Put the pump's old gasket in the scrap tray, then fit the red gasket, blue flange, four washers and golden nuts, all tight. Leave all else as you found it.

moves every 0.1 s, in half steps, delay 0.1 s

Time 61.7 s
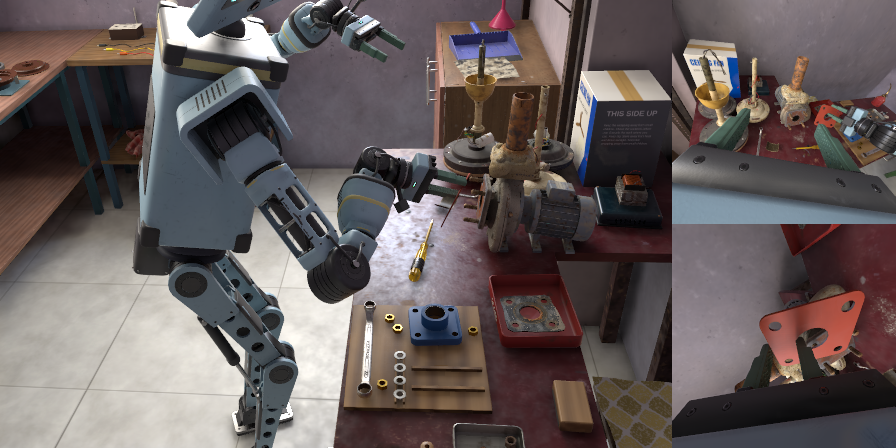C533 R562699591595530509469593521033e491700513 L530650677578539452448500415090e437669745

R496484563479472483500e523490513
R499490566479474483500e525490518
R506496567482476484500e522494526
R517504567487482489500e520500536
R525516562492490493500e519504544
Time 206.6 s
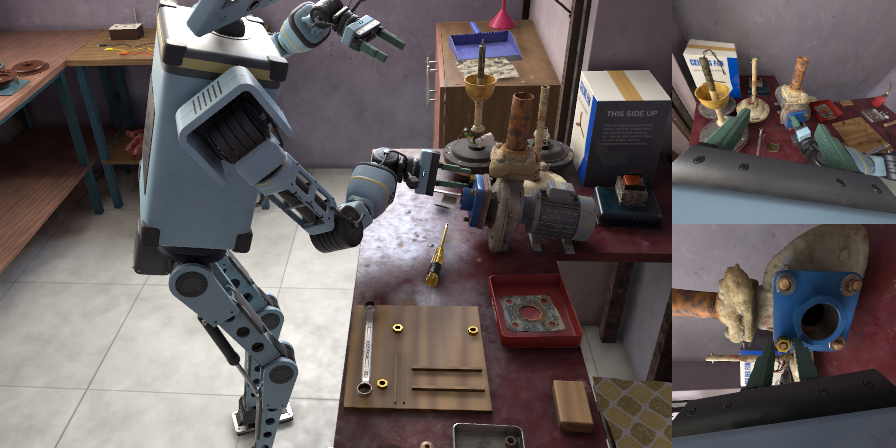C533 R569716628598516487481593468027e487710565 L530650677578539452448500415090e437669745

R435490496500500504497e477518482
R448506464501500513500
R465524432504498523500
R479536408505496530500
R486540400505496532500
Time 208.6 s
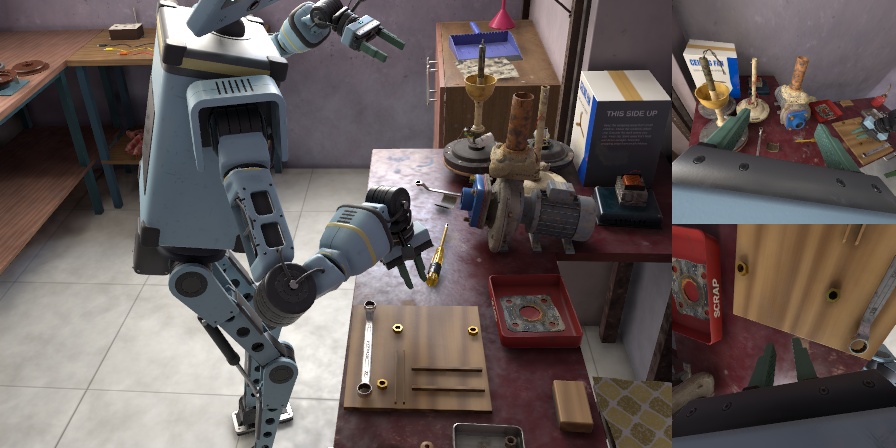C533 R527731536518598500410517461024e466685481 L530650677578539452448500415090e437669745

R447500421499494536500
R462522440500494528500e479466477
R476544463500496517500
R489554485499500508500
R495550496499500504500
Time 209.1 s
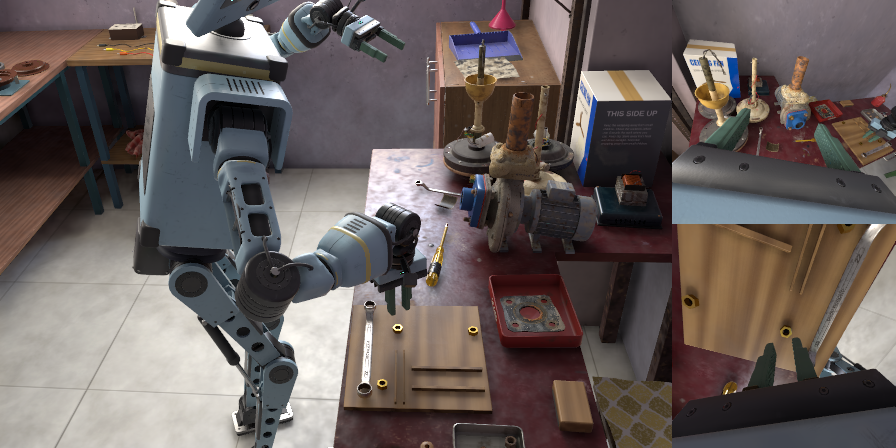C533 R520740525500600500409500458024e461678476 L530650677578539452448500415090e437669745

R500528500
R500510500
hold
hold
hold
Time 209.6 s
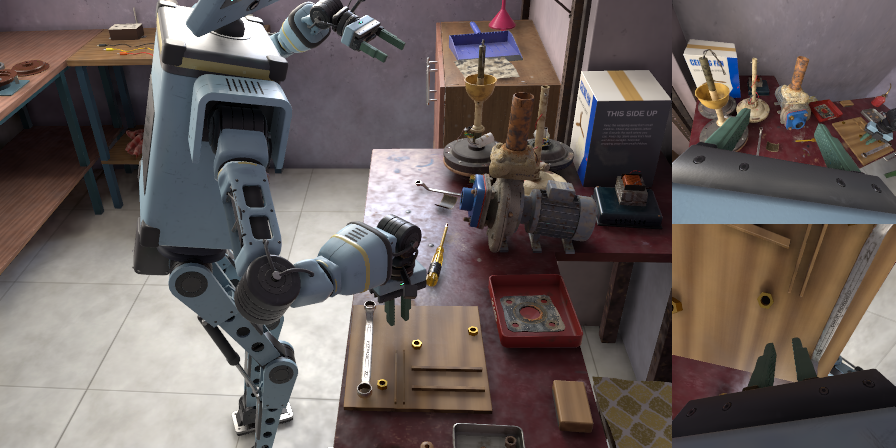C533 R520743525500600500410499457024e461680477 L530650677578539452448500415090e437669745

hold
R510486487500496500500
R521476468501492498500
R537484446501488498500
R545498434500484500500
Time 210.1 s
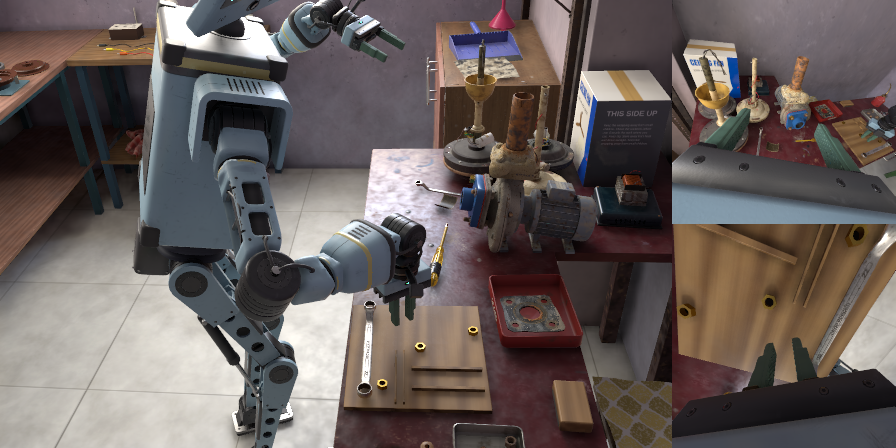C533 R526740517500600500413500451024e462675474 L530650677578539452448500415090e437669745

R539512445500486500500
R525520465500492500500
R510516485
hold
hold
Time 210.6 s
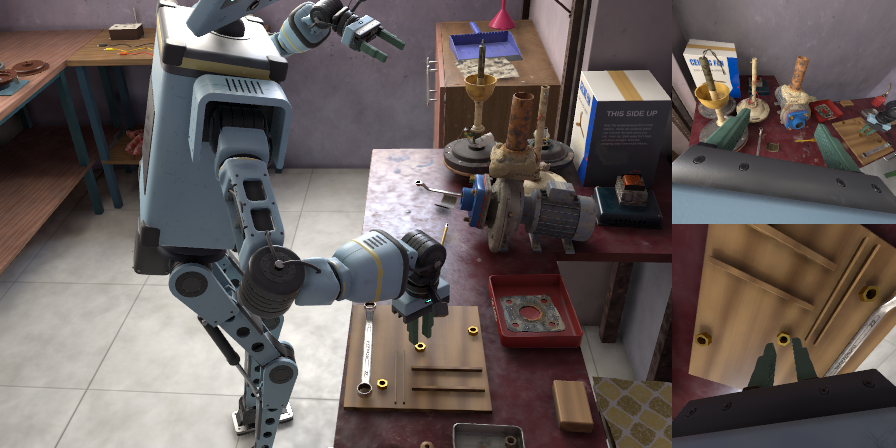C533 R530743510500600500415500447024e463673474 L530650677578539452448500415090e437669745

hold
R500512500500504500500
R500522500500508500500
R500522500500508500500
R502516501e495518507
R500516500
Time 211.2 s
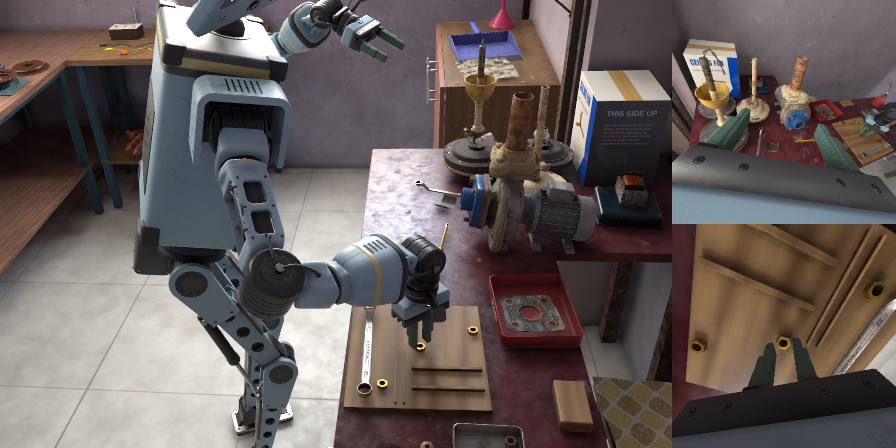C533 R531746510500600500413500451024e463677476 L530650677578539452448500415090e437669745

R500516500
hold
R500504500
hold
hold
R500500500500500500476
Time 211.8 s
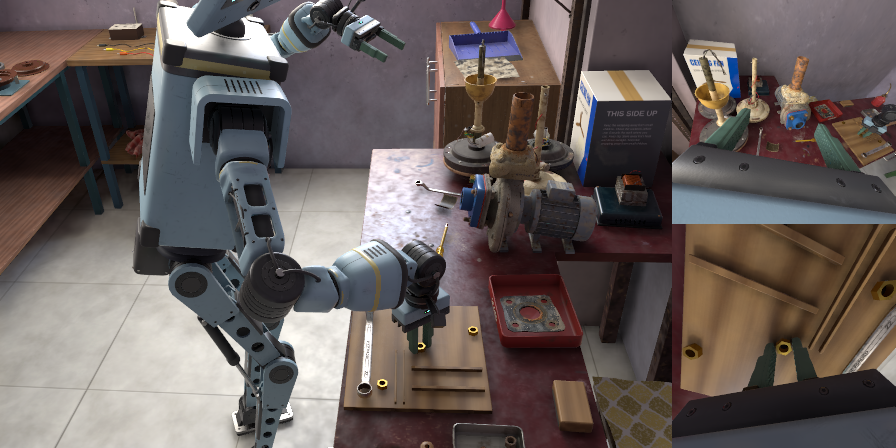C533 R531749510500600500413500450024e463678476 L530650677578539452448500415090e437669745

hold
hold
hold
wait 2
R500474500
R500448500
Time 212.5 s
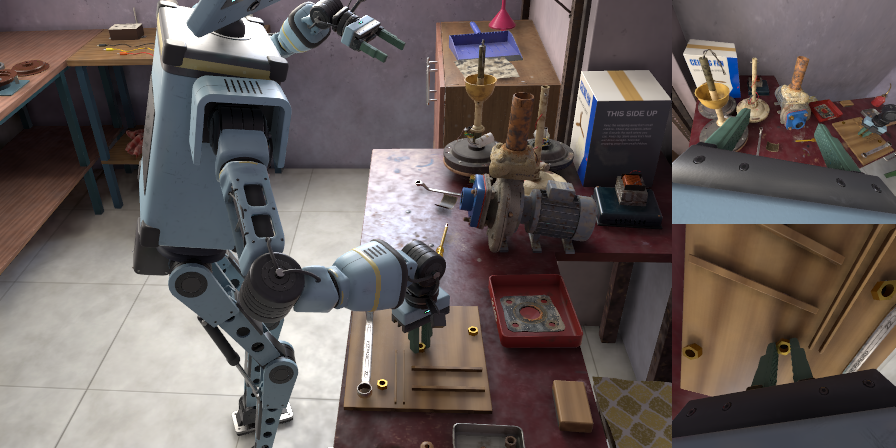C533 R530749510500600500413500451018e463677476 L530650677578539452448500415090e437669745

R503436503499498497500
R504438510496492494500
R511450522491484490500
R518468531486478486500
R523484535484474481500
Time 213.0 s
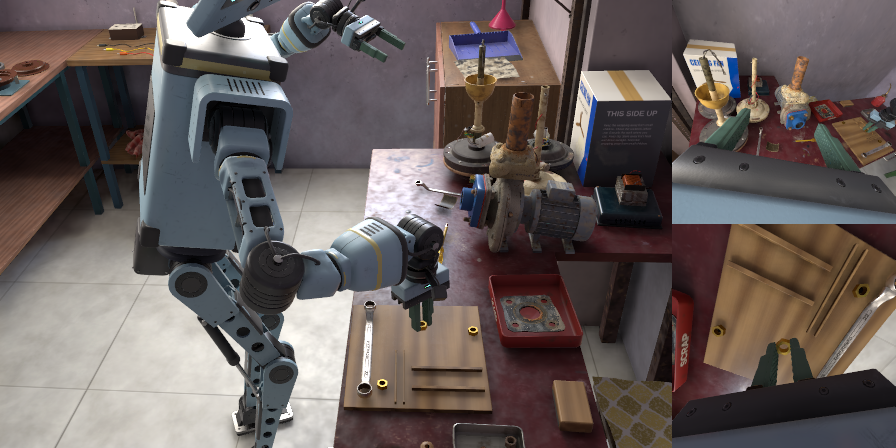C533 R532734513506600495418502443018e466670473 L530650677578539452448500415090e437669745

R522494537485472479500
R521498539484470481500
R521496539484470481500
R523496539484472481500
R521498539484472481500
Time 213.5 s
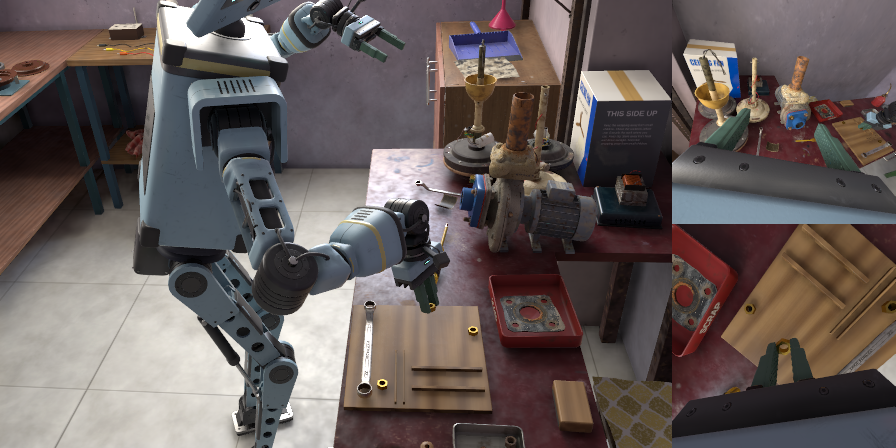C533 R538732523527595485437506423018e470675477 L530650677578539452448500415090e437669745

R521498539484472481500
R521496539485472479500
R521496540485472479500
R520496542484472481500
R519496544481474482500
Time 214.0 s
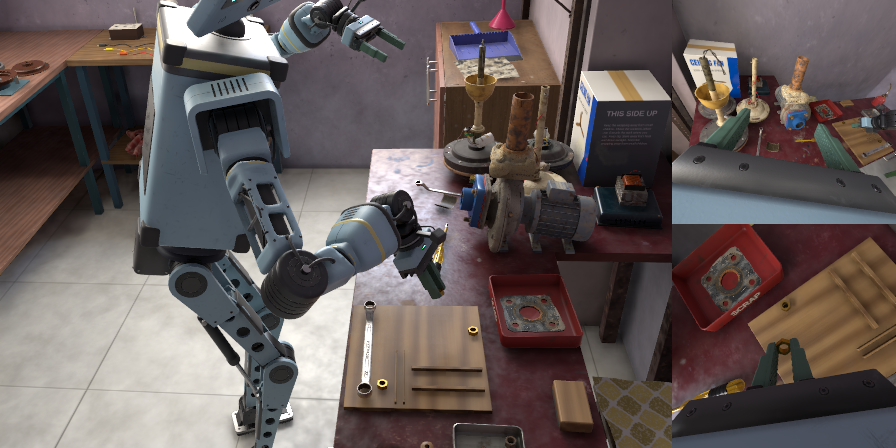C533 R544731534549585481460503408018e473683482 L530650677578539452448500415090e437669745

R516496545481474482500
R515496545481474482500
R514496546481474484500
R512498550479476483500
R512496552479476483500
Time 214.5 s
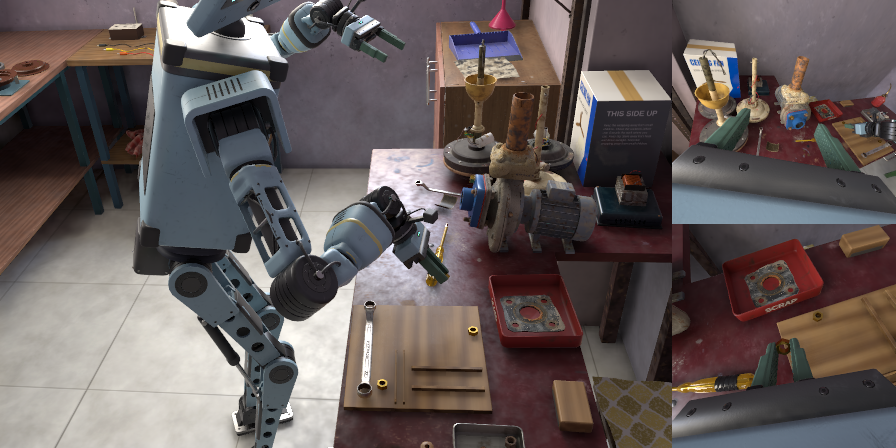C533 R548730548568571480484488402018e476690490 L530650677578539452448500415090e437669745

R509496553476476484500
R506496554475478486500
R505498558475478486500
R502498559475480486500
R500498560473480487500e511530548
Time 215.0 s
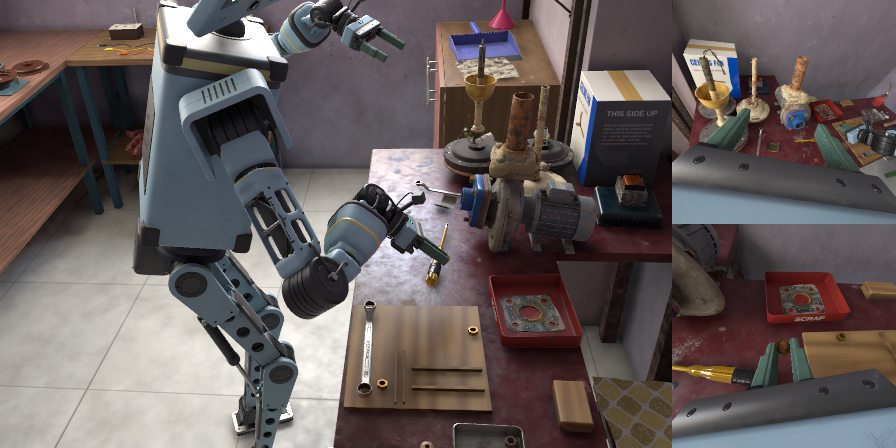C533 R550729562580557482500469405018e481698500 L530650677578539452448500415090e437669745

R499496562471480486500
R496498565471482486500
R495498567470484488500
R492498568468486487500
R491498572468486489500
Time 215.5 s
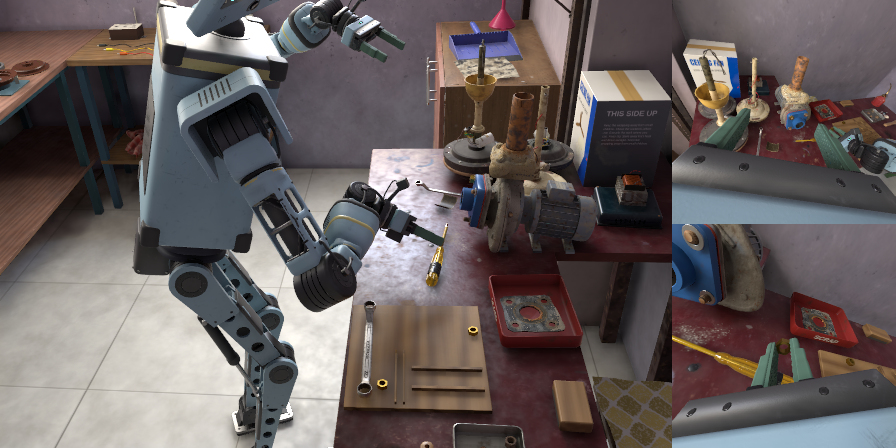C533 R549728579589542482510443418018e485705515 L530650677578539452448500415090e437669745

R490498574468486489500
R490498574467486487500
R488500573467486487500
R491500572468486489500
R499502568470486490500
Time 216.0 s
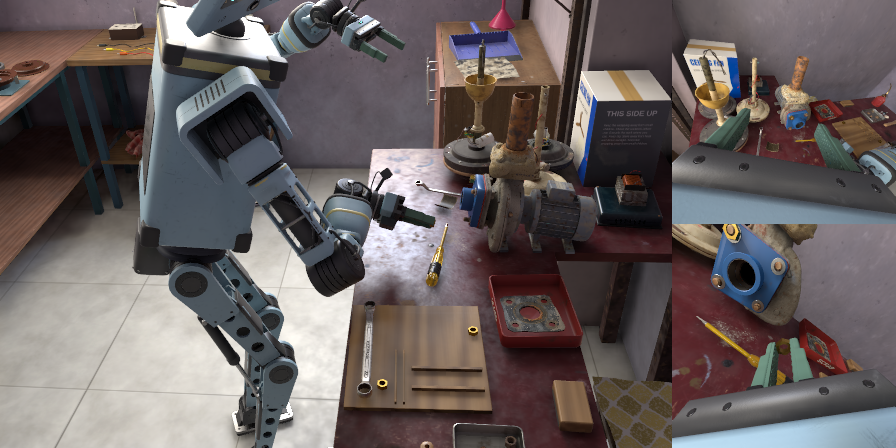C533 R546728599595525483510420441018e489709533 L530650677578539452448500415090e437669745

R508506561472488489500
R532514539480492492500
R554520515491494496500
R556520499
R545518494499500502500
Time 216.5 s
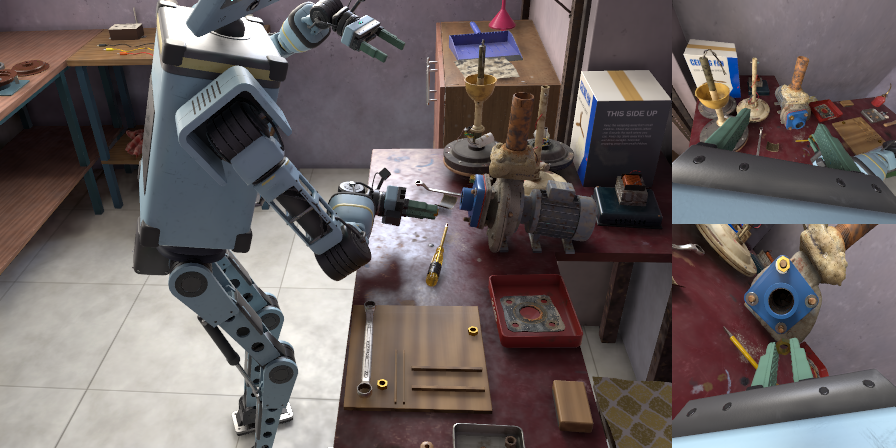C533 R554731609598515487508410458018e493708542 L530650677578539452448500415090e437669745

R526510495
R509502499500500500500
hold
hold
R517504494
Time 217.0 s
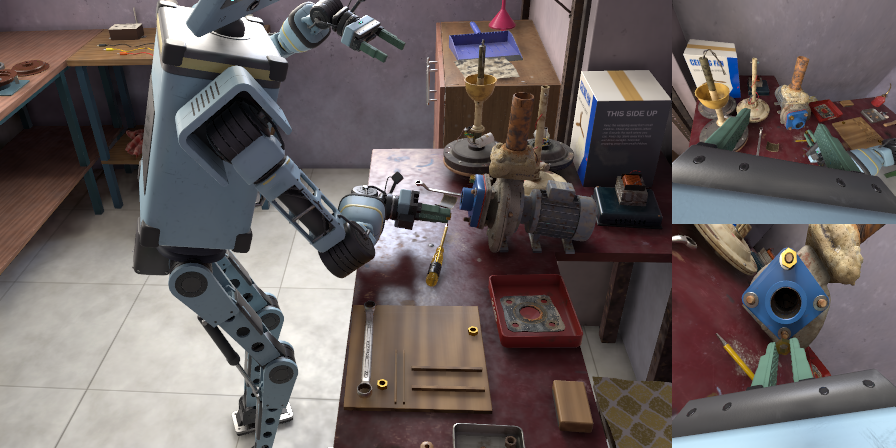C533 R559733609598515487508410458018e494707542 L530650677578539452448500415090e437669745

R533506492
R536504491
R526504493
R514502497
hold
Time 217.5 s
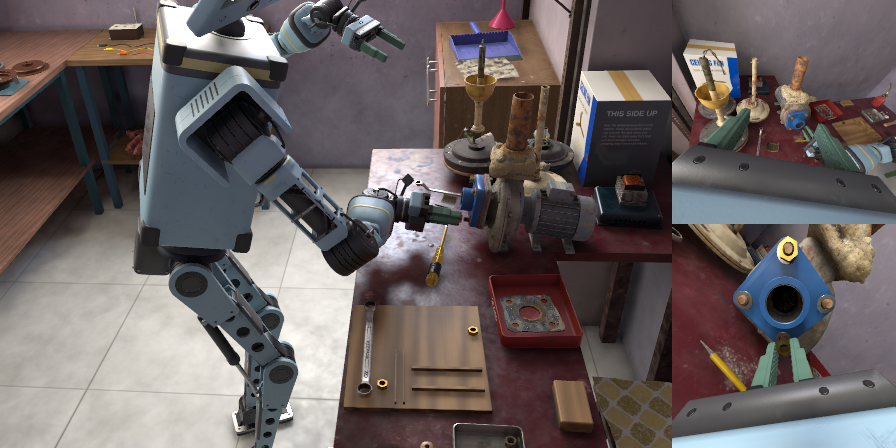C533 R566734607598515487508410458018e496706542 L530650677578539452448500415090e437669745

R500500500
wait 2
R503502499
R507502498
R509500499
R511500500
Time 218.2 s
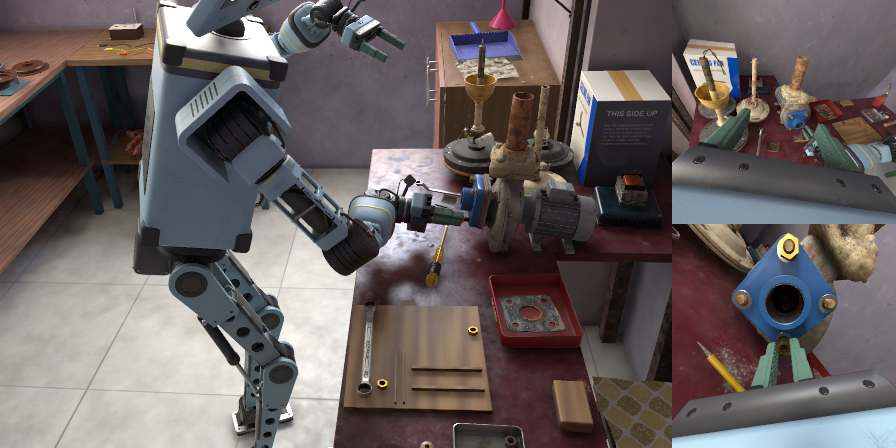C533 R567734607598515487508410458018e496705542 L530650677578539452448500415090e437669745

R500500500
hold
hold
hold
hold
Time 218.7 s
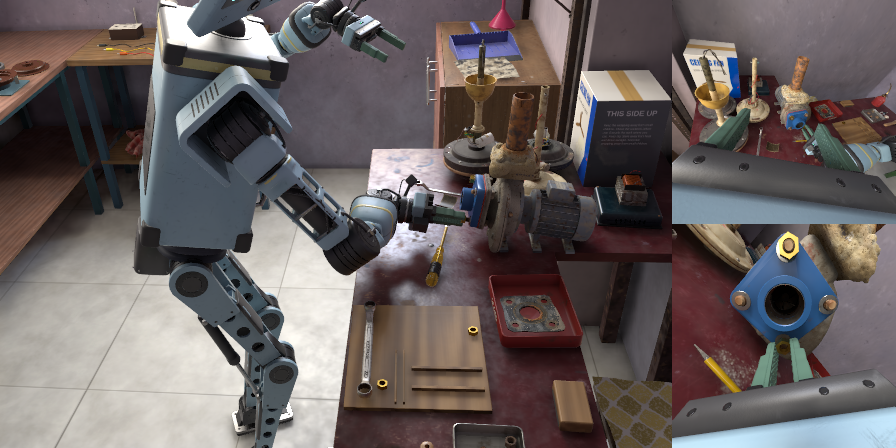C533 R567734607598515487508410458018e496705542 L530650677578539452448500415090e437669745

hold
R502500501
R506500500
R511500500
R512502498
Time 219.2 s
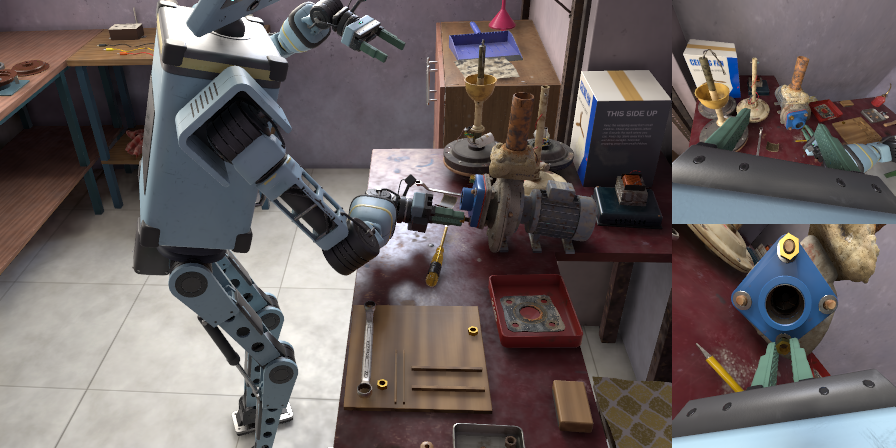C533 R568734607598515486508410458018e496705542 L530650677578539452448500415090e437669745

R500500500
hold
hold
hold
hold
hold
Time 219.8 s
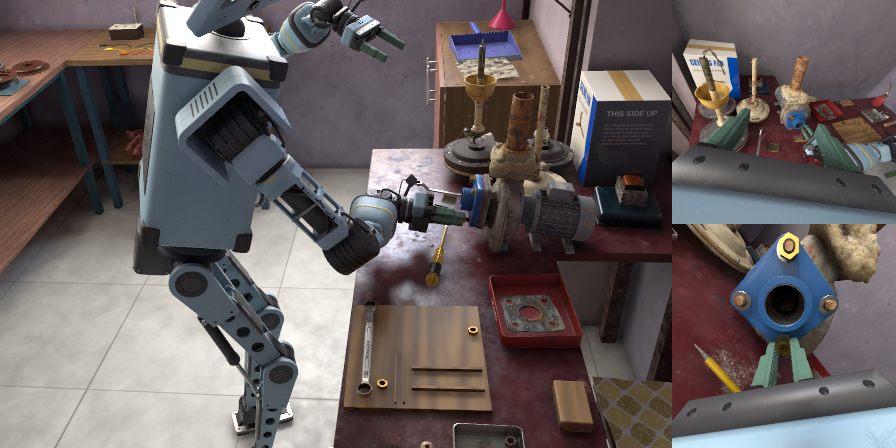C533 R568734607598515487508410458018e496705542 L530650677578539452448500415090e437669745

R500500500503500499500
R500500500514502497500
R500500500532506495500
R500502500566510492500
R502502501594514486500
R502502501605518484500
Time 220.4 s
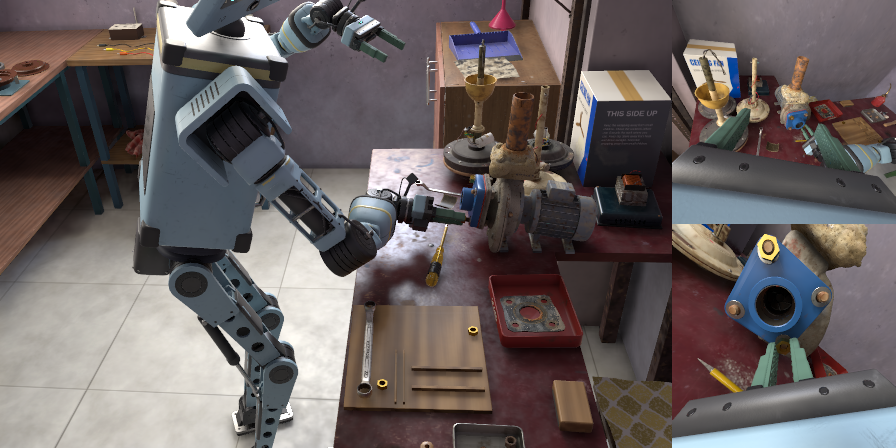C533 R568734607598515487501430428018e492708543 L530650677578539452448500415090e437669745

R502502501609518485500
R502502501609518485500
R502502501609518485500
R502500501609516485500e475514509
R504500501609518485500
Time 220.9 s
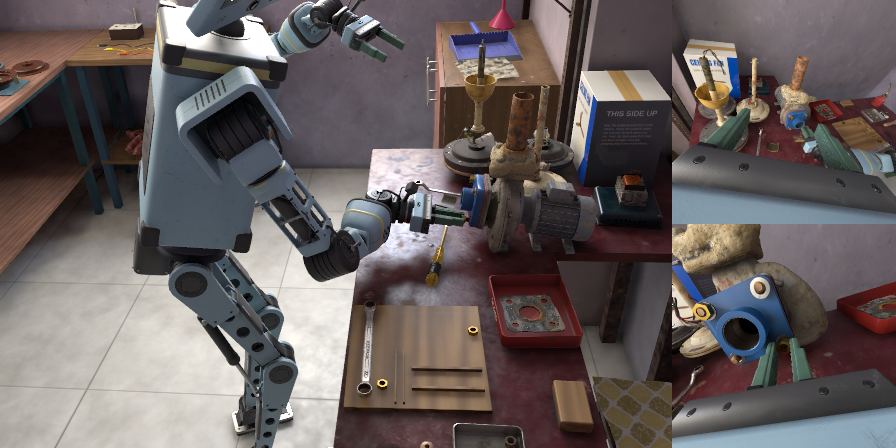C533 R568734607598515487483525405018e484714545 L530650677578539452448500415090e437669745

R502500501609518485500
R502500501609516485500
R503500499609518485500
R503500499605518486500e480510513
R503500499589514488500
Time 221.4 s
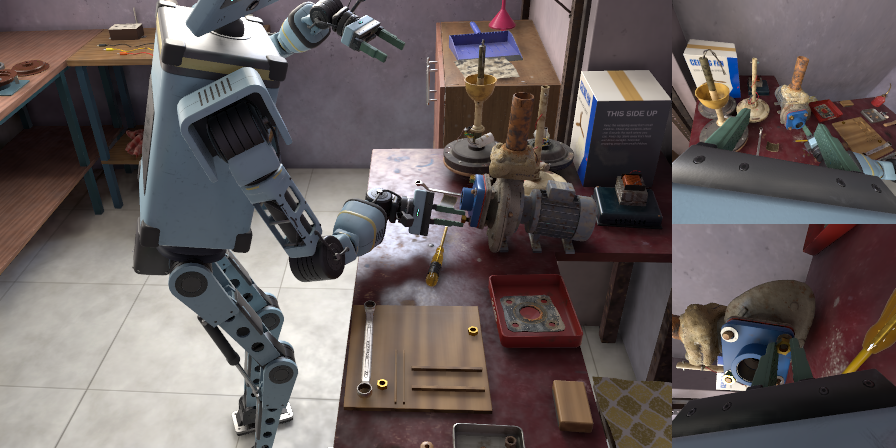C533 R568734608598515487482595475018e476717548 L530650677578539452448500415090e437669745

R503502499568510491500
R503502499539506494500
hold
hold
hold
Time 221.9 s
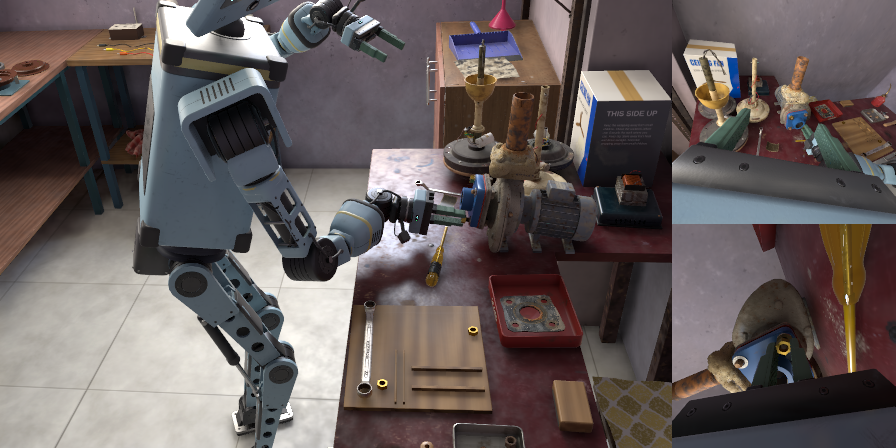C533 R568734608598514487488598517018e474718549 L530650677578539452448500415090e437669745

R500500500500500500500
hold
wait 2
R501502498477498504510
R503502499452494507509
R500502500425488511500
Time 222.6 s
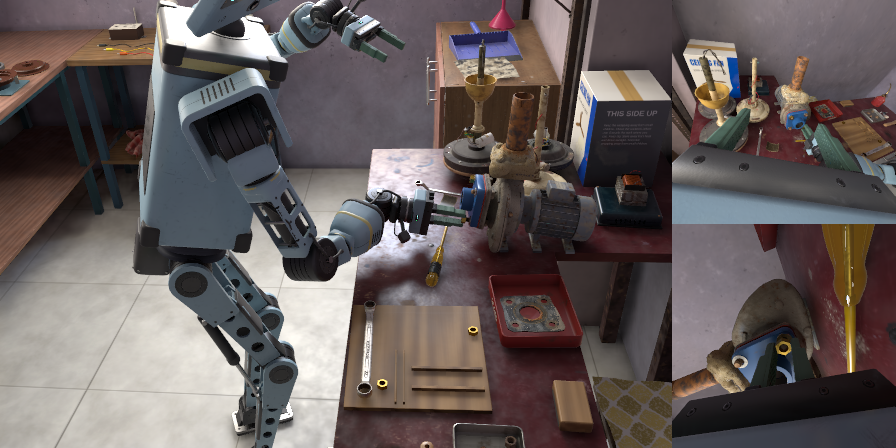C533 R569734607598514486486599500027e475718549 L530650677578539452448500415090e437669745

R497502501403484516500
R498500499395484516500
R500500500393482516500e532486485
R500500500390482517500
R499500497391484515500
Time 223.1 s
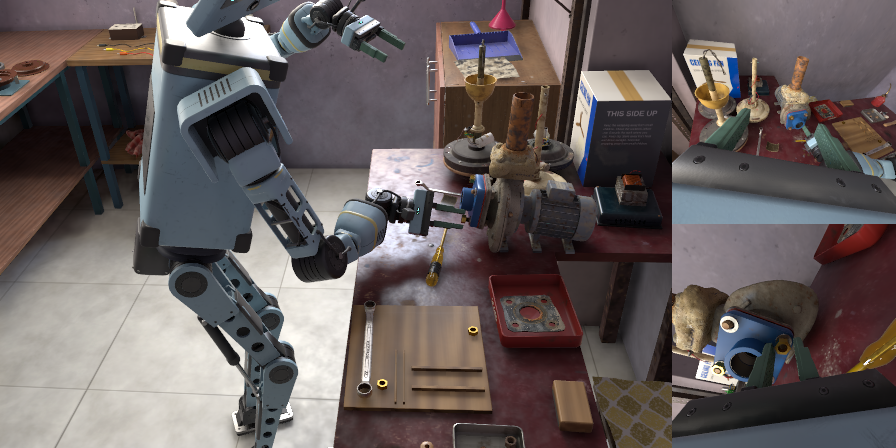C533 R568734607598515487481553418027e482715545 L530650677578539452448500415090e437669745

R498500499391484515500
R500500500390482517500
R500500500390482517500e535478488
R500500500391482515500
R501498498391484515500
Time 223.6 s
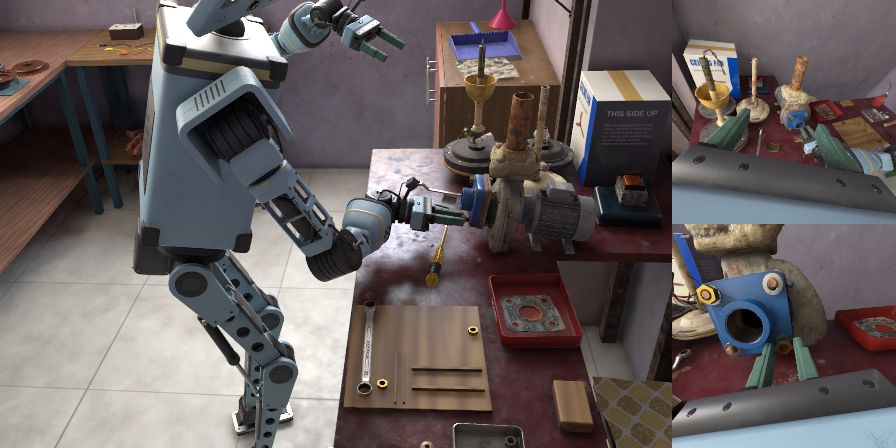C533 R568734607598514487493464407027e490710543 L530650677578539452448500415090e437669745

R500498500393484516500
R500498500395484516500
R501500498403486516500
R500500500431490511500
R500500500464494505487
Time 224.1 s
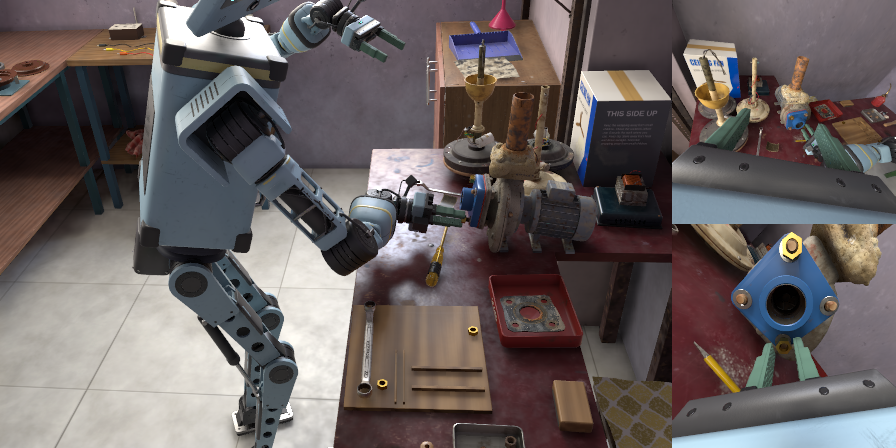C533 R568734607598515486511404475027e497705542 L530650677578539452448500415090e437669745

R500500500504500500500
R500500500541506495500
R500502500575512489500
R500502500598516485500e476518501
R500502500607516484500
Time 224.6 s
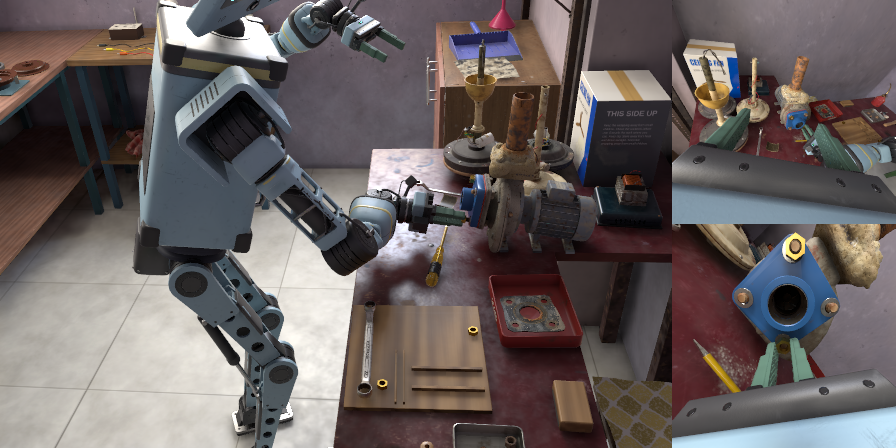C533 R568734607598514486505416447018e494707542 L530650677578539452448500415090e437669745

R500502500609516485500
R500502500609518485500
R500502500609518485500
R500500500609518485500
R500500500609518485500
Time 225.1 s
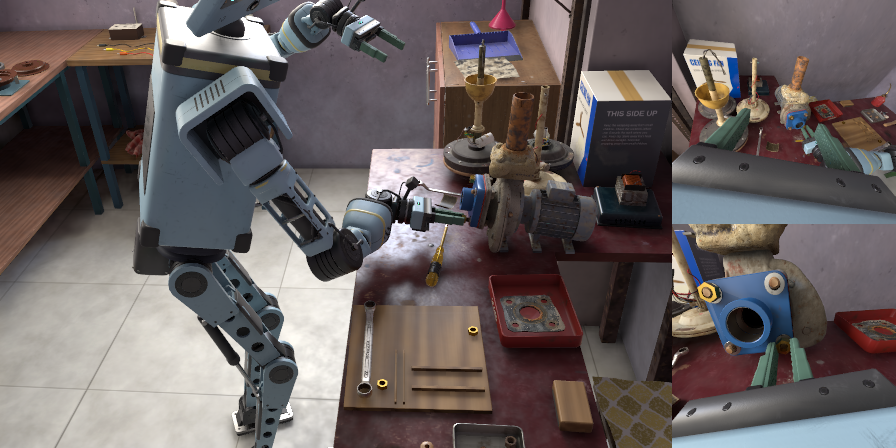C533 R568734607598515487486502401018e485713544 L530650677578539452448500415090e437669745

R500500500609518485500
R500500500609518485500e475512509
R501500498609518485500
R501500498609518485500
R501500498605518486500
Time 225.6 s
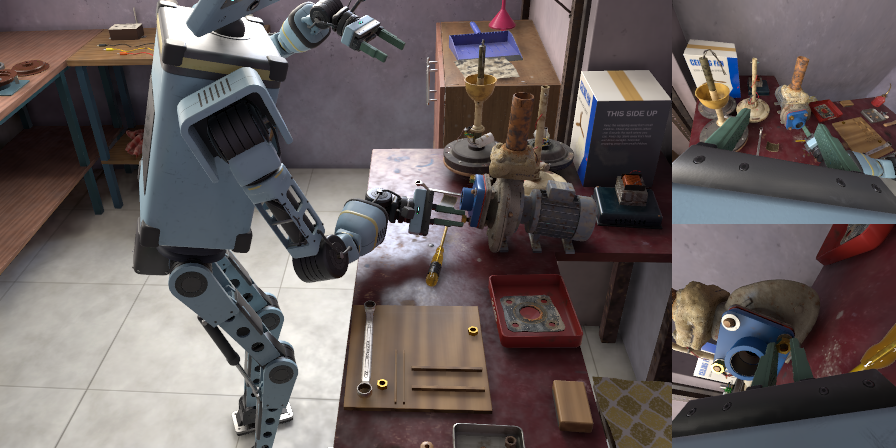C533 R568734608598515487481586453018e477717547 L530650677578539452448500415090e437669745

R501500498598516487500
R501502498573512490500
R501502498539508494510
R501502498491500501509
R500500500450492508500e517494490
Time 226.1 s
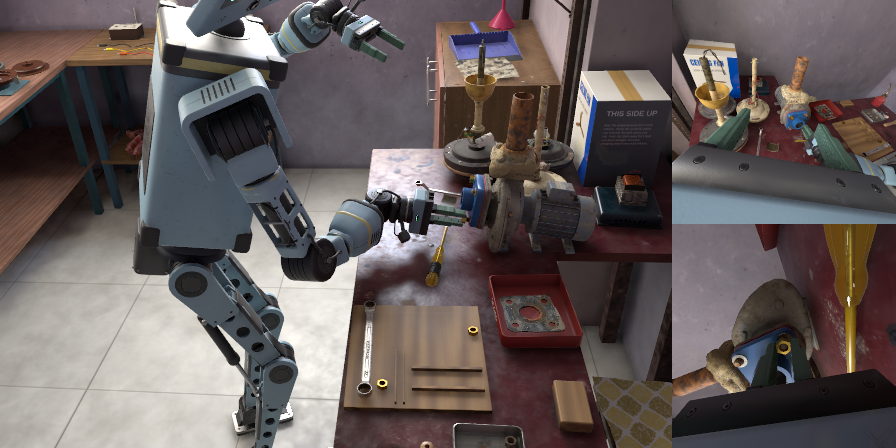C533 R568734607598514486488598515028e473718550 L530650677578539452448500415090e437669745

R500500500419488513500
R500500500399484516500
R499500502392482517500
R500500500391482515500e532484485
R500502500391482515500
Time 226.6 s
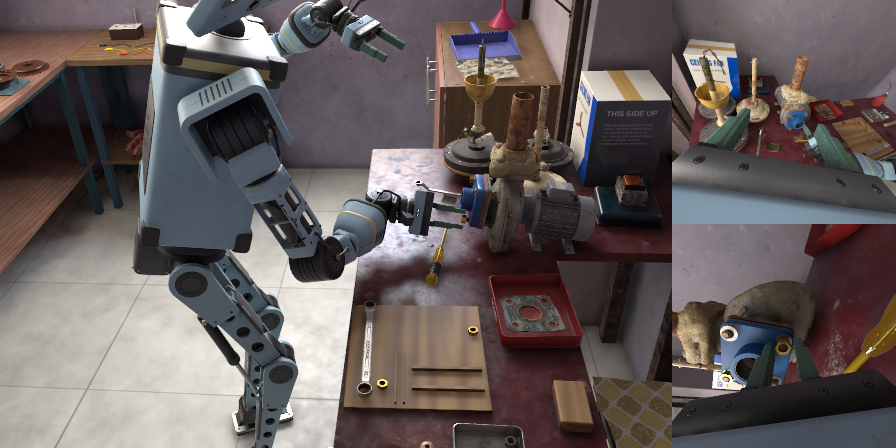C533 R568734607598515487480574436027e480715546 L530650677578539452448500415090e437669745

R501502498391484515500
R500500500390484517500
R500498500390484517500
R500500500393482516500e535480488
R501500498393482516500
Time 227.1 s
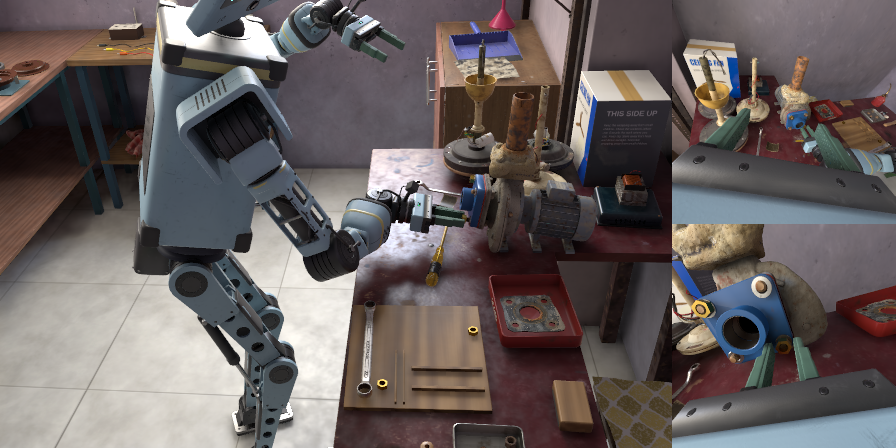C533 R568734607598515486489480403027e488711544 L530650677578539452448500415090e437669745

R501498498390484517500
R500498500390484517500
R500500500395482514500
R501500498406484514500
R500498500442492509500
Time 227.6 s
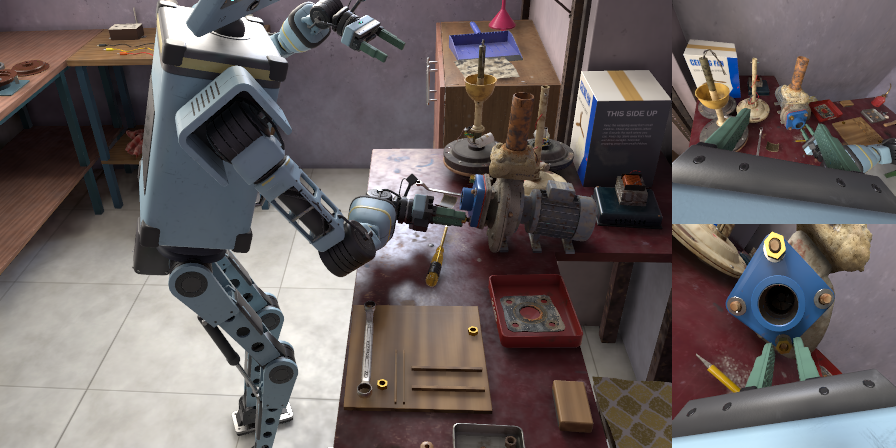C533 R568734607598515487509407464027e496705542 L530650677578539452448500415090e437669745

hold
hold
R500500500500500500487
hold
hold
